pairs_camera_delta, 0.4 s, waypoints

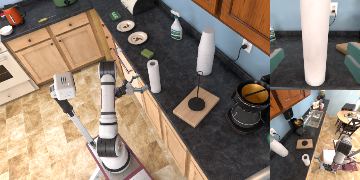R 60 -62 1516, 90 -42 14, 41 67 -62, 115. Camera 1282, -16 -62 -77

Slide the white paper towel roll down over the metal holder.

position x=+86 y=-36 z=+17 rotation rx=-0.1 ry=-0.8 rz=-0.2
